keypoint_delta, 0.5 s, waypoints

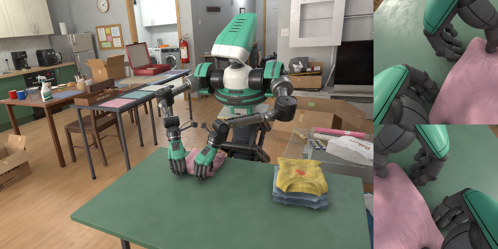R -65 608 1080, 10 98 18, 5 18 -98, 39, tips 15 19 124, 21 73 125, 4 74 125, -12 73 122, -28 76 110. L 29 608 1029, 10 98 19, 84 -19 51, 38, tips 15 -20 124, 21 -74 125, 4 -73 125, -13 -74 122, -28 -75 109. Base. Camera 628, -3 34 94, 100 9 0

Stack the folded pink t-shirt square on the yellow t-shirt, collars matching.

R498502499506498498505497528t500507500i500491500m500491500r500490500l500492500 L501503498493497504519495520t500492500i500508500m500510500r500510500l501510500
